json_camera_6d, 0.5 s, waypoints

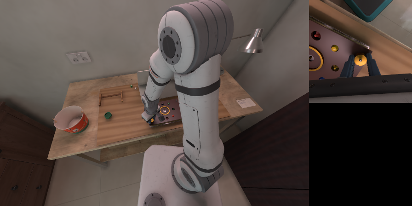R -19 112 726, 0 59 81, -69 58 -42, 27. Base. Head 5 54. Camera 1543, 0 -59 -81
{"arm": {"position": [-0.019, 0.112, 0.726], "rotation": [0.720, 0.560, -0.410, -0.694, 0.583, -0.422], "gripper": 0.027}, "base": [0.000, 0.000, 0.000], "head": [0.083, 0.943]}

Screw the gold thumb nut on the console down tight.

{"arm": {"position": [-0.019, 0.112, 0.727], "rotation": [0.747, 0.536, -0.393, -0.665, 0.605, -0.438], "gripper": 0.042}, "base": [0.000, 0.000, 0.000], "head": [0.082, 0.943]}
